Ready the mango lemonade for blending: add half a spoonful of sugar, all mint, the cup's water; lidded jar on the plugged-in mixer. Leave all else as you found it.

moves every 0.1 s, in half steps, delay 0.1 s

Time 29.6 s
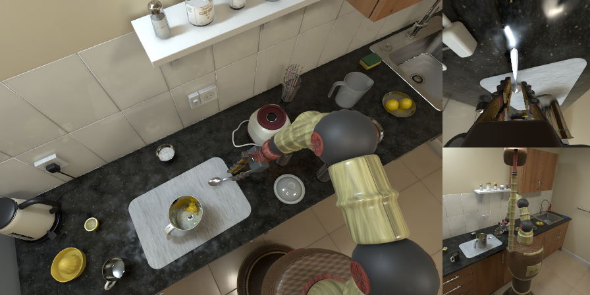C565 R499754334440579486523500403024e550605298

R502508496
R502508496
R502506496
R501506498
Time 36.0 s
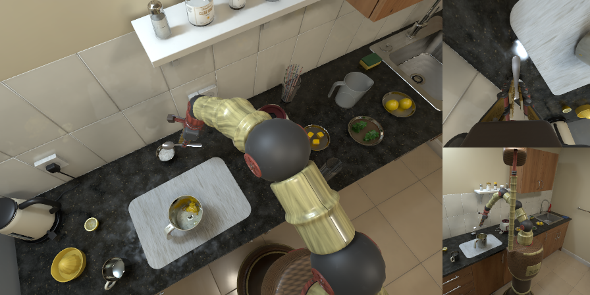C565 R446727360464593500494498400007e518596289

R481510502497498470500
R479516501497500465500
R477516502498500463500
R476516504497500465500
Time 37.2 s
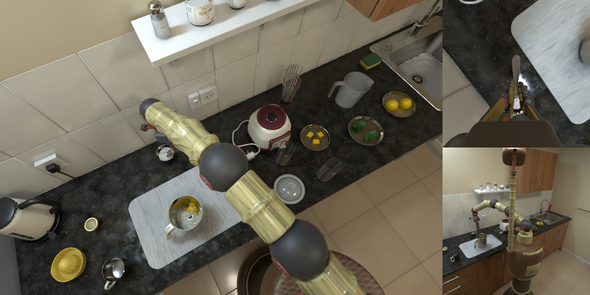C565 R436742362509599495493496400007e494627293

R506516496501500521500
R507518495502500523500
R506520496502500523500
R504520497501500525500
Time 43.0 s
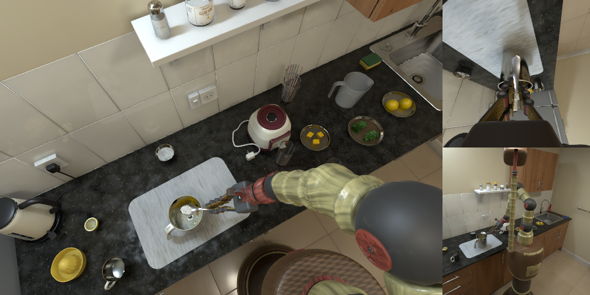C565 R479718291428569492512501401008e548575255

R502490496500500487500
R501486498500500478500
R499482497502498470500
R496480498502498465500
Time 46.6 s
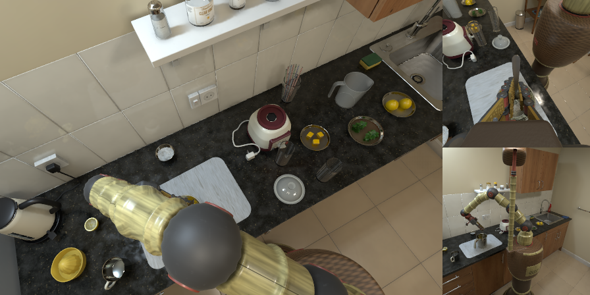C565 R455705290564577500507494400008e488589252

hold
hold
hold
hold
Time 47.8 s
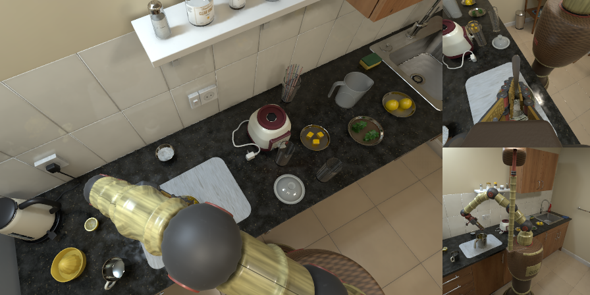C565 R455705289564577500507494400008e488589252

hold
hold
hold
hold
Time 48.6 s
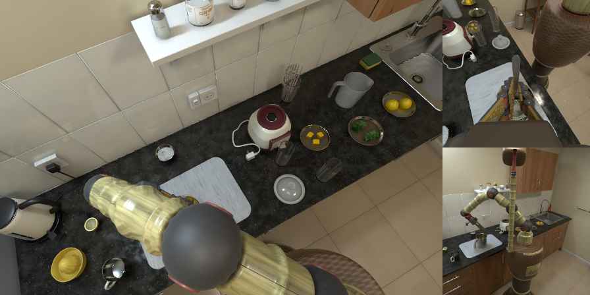C565 R455705289564577500507494400008e488589252

hold
hold
hold
hold
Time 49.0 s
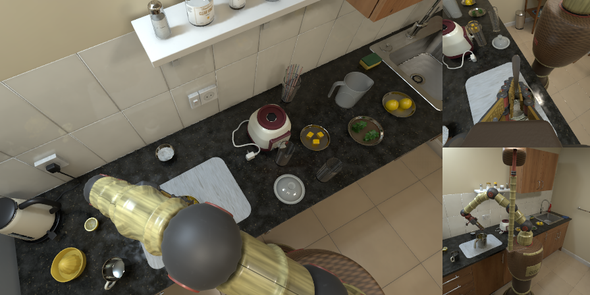C565 R455705289564577500507494400008e488589252

hold
hold
hold
hold
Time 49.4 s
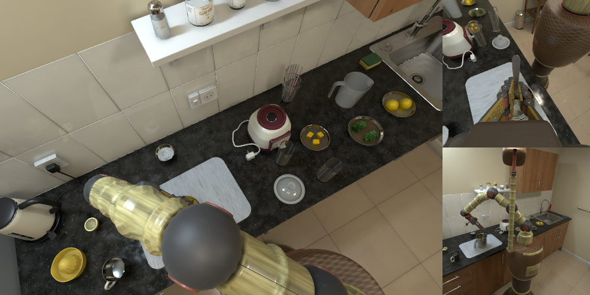C565 R455705289564577500507494400008e488589252

hold
hold
hold
hold
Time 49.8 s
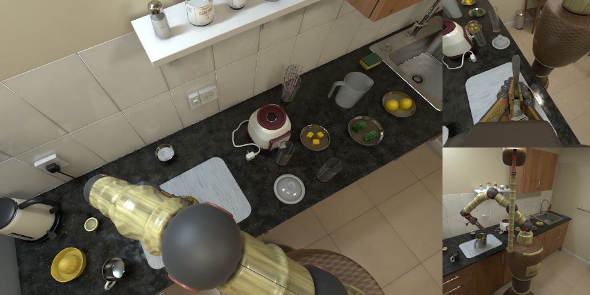C565 R455705289564577500507494400008e488589252

hold
hold
hold
hold
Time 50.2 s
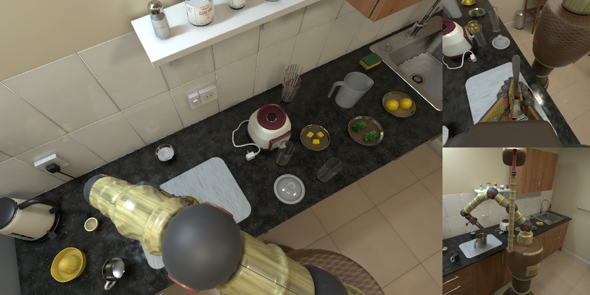C565 R455705289564577500507494400008e488589252

hold
hold
hold
hold
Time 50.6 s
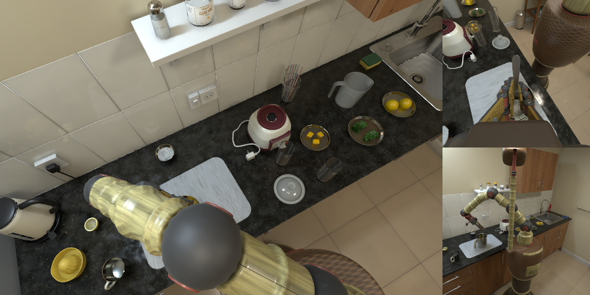C565 R455705289564577500507494400008e488589252

hold
hold
hold
hold
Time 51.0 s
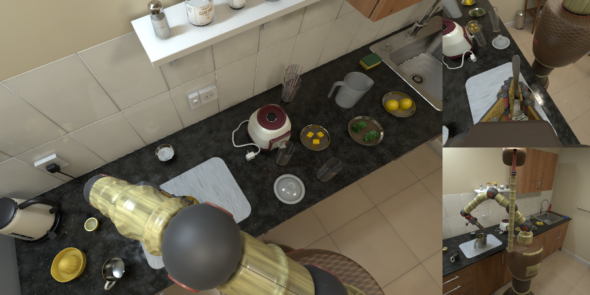C565 R455705289564577500507494400008e488589252

hold
hold
hold
hold
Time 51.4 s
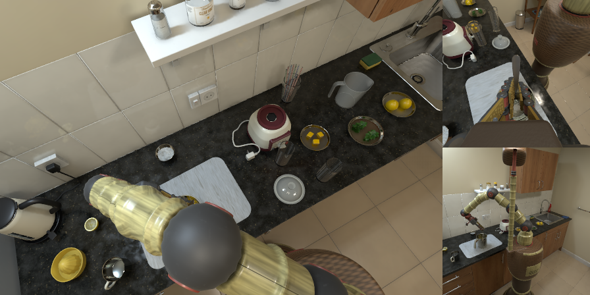C565 R455705289564577500507494400008e488589252

hold
hold
hold
hold
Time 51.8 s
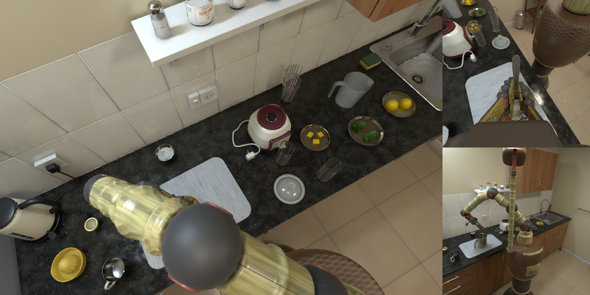C565 R455705289564577500507494400008e488589252

hold
hold
hold
hold
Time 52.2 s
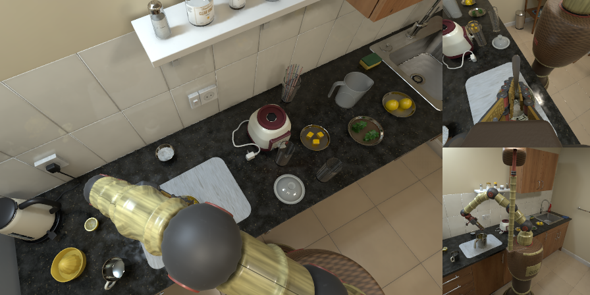C565 R455705289564577500507494400008e488589252

hold
hold
hold
hold
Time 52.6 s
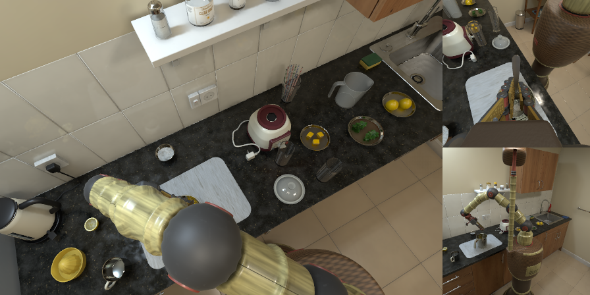C565 R455705289564577500507494400008e488589252

hold
hold
hold
hold
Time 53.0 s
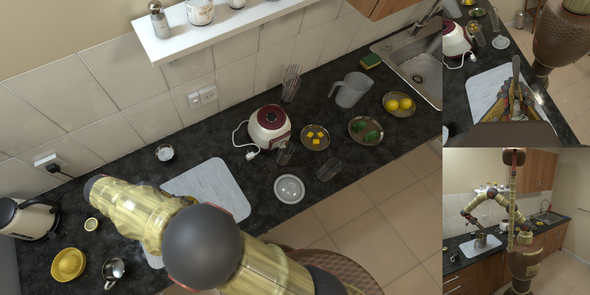C565 R455705289564577500507494400008e488589252

hold
hold
hold
hold
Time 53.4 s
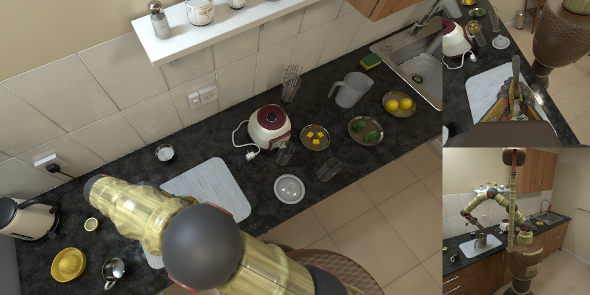C565 R455705289564577500507494400008e488589252

hold
hold
hold
hold
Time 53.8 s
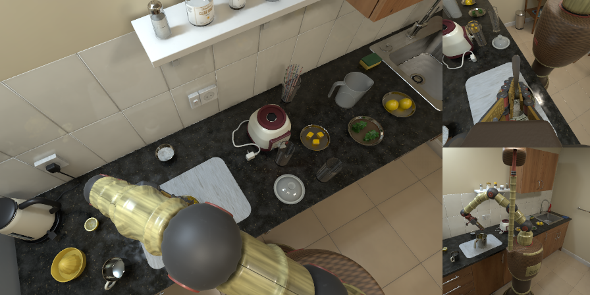C565 R455705289564577500507494400008e488589252

R509486500501500507500
R519472503500500513500
R531454504498500521500
R539444506497500528500
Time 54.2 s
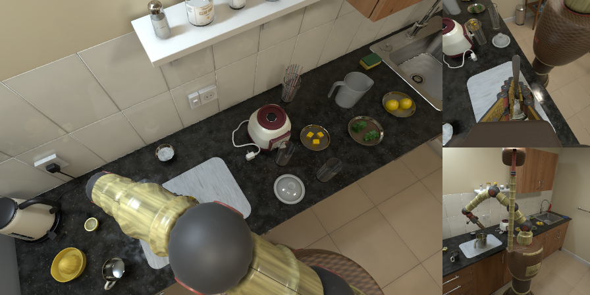C565 R458700290557582499508494400008e496581251

R543438508499500533500
R545446513498500535500
R547470528497498537500
R548496542496496536500
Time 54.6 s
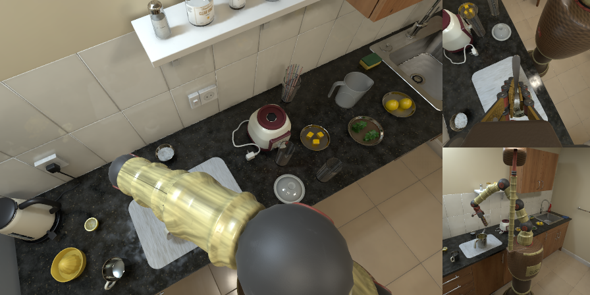C565 R467690293536593499509495401008e513568247

R551522554497494534500
R552536562497492534500
R554544562497492534500
R553544564498492535500
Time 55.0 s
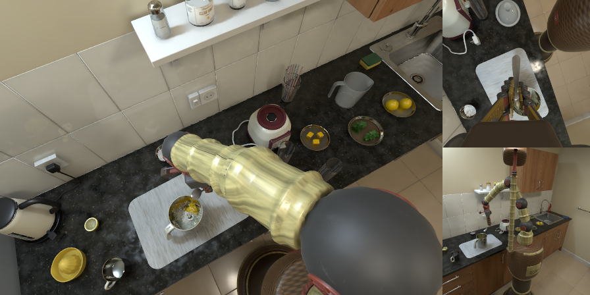C565 R479698308507600496516494402008e531562252

R553548564497494537500
R549550562497494537500
R546558561498492535500
R540566558498494535500
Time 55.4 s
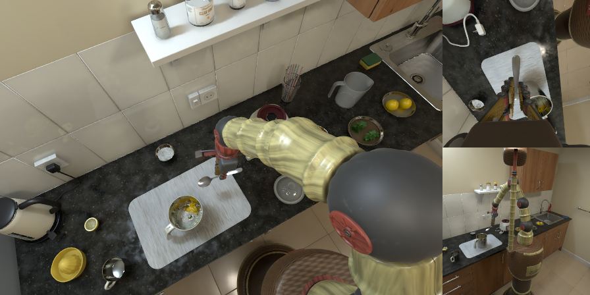C565 R489709322481598493523497403008e538565264

R536576549497496534500
R531582540496496531500
R524590528497496530500
R516594517496498527500
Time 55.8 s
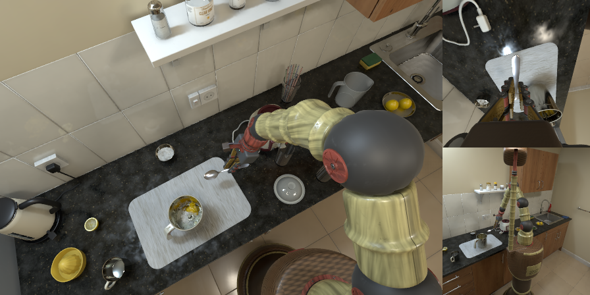C565 R496728332459590488527499404008e544579283

R513596506495500524500e513592591
R509596500496500522500e514594585
R505586498496500521500e511590572
R502570496496500516500
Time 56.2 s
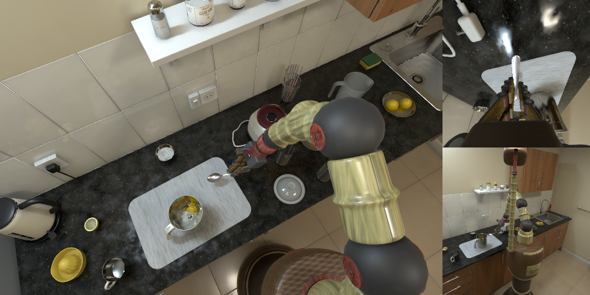C565 R498749334445582484527500404008e547597300

R502548496499500511500
R503532495
R502522496499500502500
R499518497
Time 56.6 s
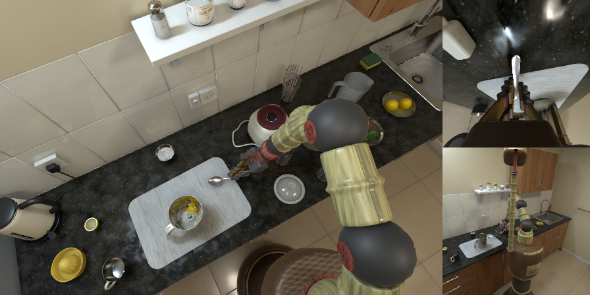C565 R499758333441579483527500404008e548606305

R501510498
R501502498
hold
hold
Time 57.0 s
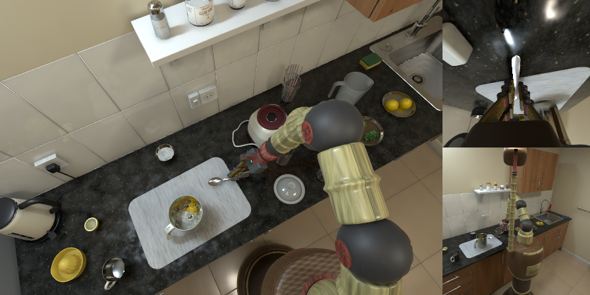C565 R498760333441579483527500404008e548607306

hold
hold
hold
hold
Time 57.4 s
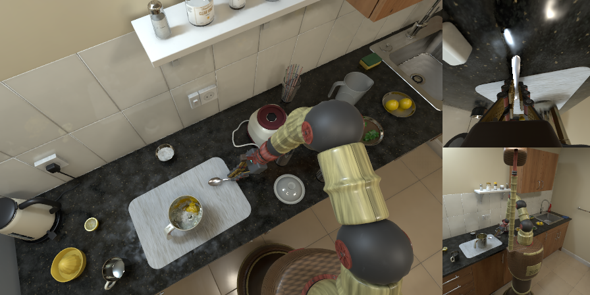C565 R498760333441579483527500404008e548607306

hold
R504496497502500501520
hold
hold
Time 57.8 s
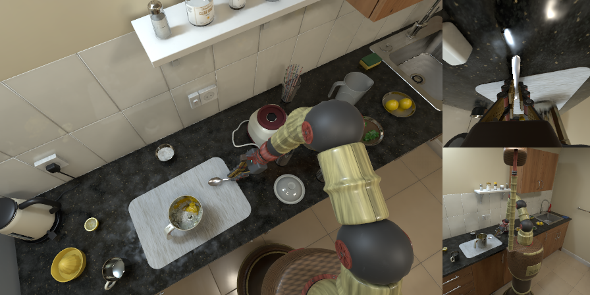C565 R498760333441579484527500404008e548607306

hold
hold
hold
hold
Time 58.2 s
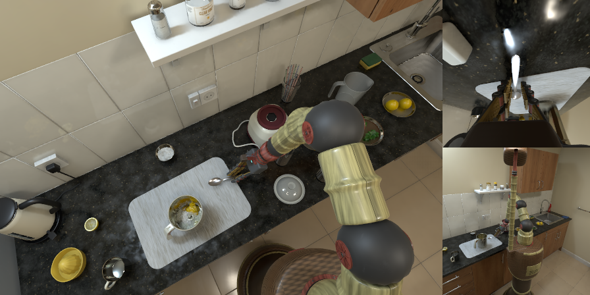C565 R498760333441579484527500404028e548607306

hold
hold
R501486498
R496472498
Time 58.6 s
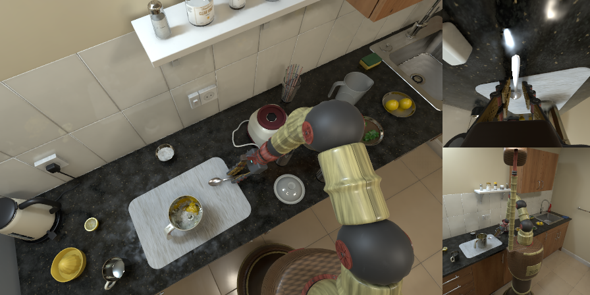C565 R498759333441579484527500404028e548607305

R495448497
R496424496499500497520
R501404498501502489500
R506396501504502484500
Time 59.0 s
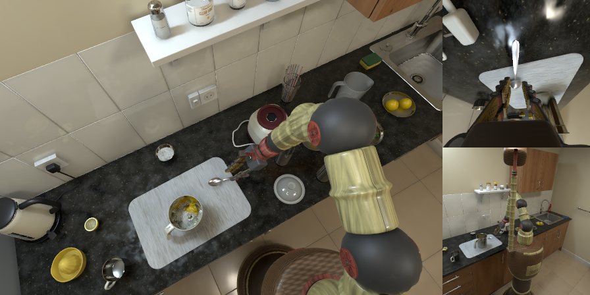C565 R497747333442580484527500404028e548599301

R513392506506502479500
R519394507506502474500
R530396512505502471500
R544402515505502471500
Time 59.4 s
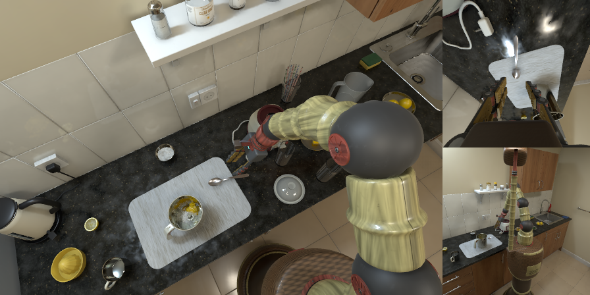C565 R501721335459591490524501403048e547575280

R562416519506500474500
R581432522505498476500
R597454526504496479500
R604474529503494486500
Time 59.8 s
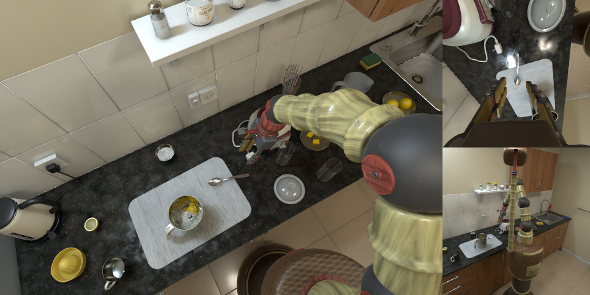C565 R514708339473596494524501403048e551567272

R607490528504494488500
R609498527503494490500
R608502525503494490500
R608502525503494490500
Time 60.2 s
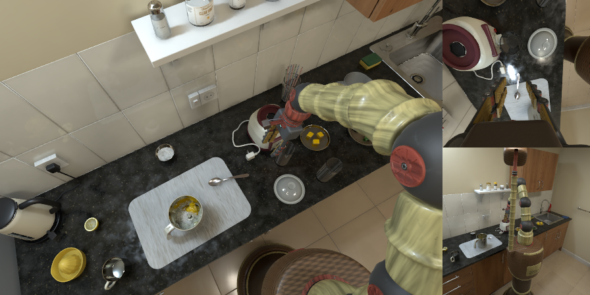C565 R540706346481598495529501404048e560566272

R608500525503494490500
R608500525503492490500
R608502525503492490500
R607502526503494490500
